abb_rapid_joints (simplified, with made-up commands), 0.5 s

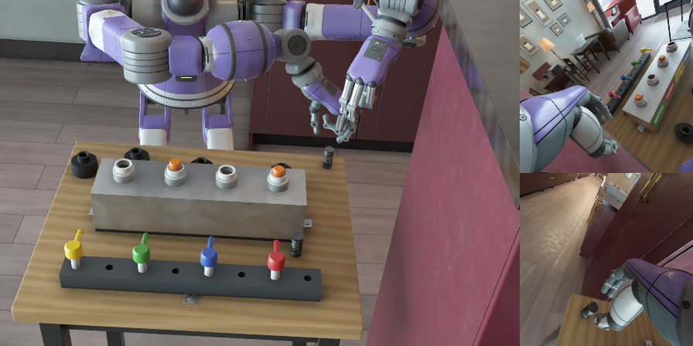R joints 138 -17 -89 91 75 -62 50, 344 309 916, 0 -1 -100, 43 90 -1, 37, tips 15 21 124, 24 73 125, 6 73 126, -10 41 66. L joints 144 72 -72 98 106 -88 -4, 491 317 1077, 0 0 -100, -81 58 0, 37, tips 15 -21 124, 24 -73 125, 6 -73 125, -10 -40 66. Torso joints 287. Base. Camera 1559 -3 1789, -77 11 -63, 9 99 5
T_ROB_R: MoveAbsJ [137.9,-16.9,-88.9,90.6,74.7,-61.6,50.3], v10, fine, tool0;
T_ROB_R: g_MoveTo 37.5;
T_ROB_R: Set_thumb [15.4,20.5,124.3];
T_ROB_R: Set_index [23.6,72.6,125.2];
T_ROB_R: Set_middle [6.5,73.4,125.6];
T_ROB_R: Set_ring [-9.9,40.5,66.0];
T_ROB_L: MoveAbsJ [144.4,72.5,-72.1,97.7,105.9,-88.1,-4.5], v10, fine, tool0;
T_ROB_L: g_MoveTo 37.2;
T_ROB_L: Set_thumb [14.7,-20.5,124.2];
T_ROB_L: Set_index [24.0,-72.6,124.8];
T_ROB_L: Set_middle [6.1,-73.0,124.9];
T_ROB_L: Set_ring [-9.8,-40.4,65.9];
Set_torso [287.5];
Set_base [0.0,0.0,0.0];

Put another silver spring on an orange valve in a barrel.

T_ROB_R: MoveAbsJ [134.3,-17.7,-89.7,90.5,71.2,-61.4,50.1], v40, fine, tool0;
T_ROB_R: g_MoveTo 37.0;
T_ROB_R: Set_thumb [15.6,20.7,124.2];
T_ROB_R: Set_ring [-9.9,40.6,65.5];
T_ROB_L: MoveAbsJ [143.6,72.5,-71.2,97.7,105.7,-88.2,-4.5], v10, fine, tool0;
T_ROB_L: Set_thumb [14.5,-20.5,124.2];
T_ROB_L: Set_ring [-9.8,-40.5,65.7];
Set_torso [288.4];
Set_base [0.0,0.1,0.0];
